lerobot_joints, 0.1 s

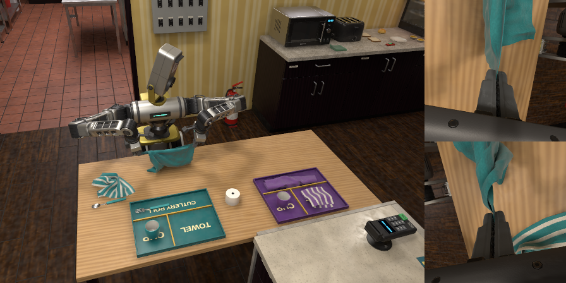R joints 108 44 -85 99 -54 105 -28, 370 -154 158, -29 16 -94, 96 5 -29, 2. L joints 117 40 -97 98 132 -98 145, 368 132 158, -30 -15 -94, -95 14 28, 2. Torso joints 289. Base. Camera 1707 -229 1178, -77 26 -58, 29 95 4
{"right_j1.pos": 107.7, "right_j2.pos": 43.5, "right_j3.pos": -84.6, "right_j4.pos": 98.9, "right_j5.pos": -53.8, "right_j6.pos": 105.1, "right_j7.pos": -28.2, "right_grip.pos": 2, "left_j1.pos": 117.2, "left_j2.pos": 39.9, "left_j3.pos": -97.3, "left_j4.pos": 98.3, "left_j5.pos": 131.9, "left_j6.pos": -98.2, "left_j7.pos": 144.5, "left_grip.pos": 2, "t1.pos": 289.3, "forward.pos": 0.0, "left.pos": 0.0, "turn_left.pos": 0.0}

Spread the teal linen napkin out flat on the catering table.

{"right_j1.pos": 104.2, "right_j2.pos": 40.8, "right_j3.pos": -86.1, "right_j4.pos": 92.8, "right_j5.pos": -56.4, "right_j6.pos": 105.3, "right_j7.pos": -32.9, "right_grip.pos": 3, "left_j1.pos": 113.3, "left_j2.pos": 37.2, "left_j3.pos": -98.9, "left_j4.pos": 92.3, "left_j5.pos": 130.1, "left_j6.pos": -98.4, "left_j7.pos": 141.4, "left_grip.pos": 3, "t1.pos": 289.3, "forward.pos": 0.0, "left.pos": 0.0, "turn_left.pos": 0.0}
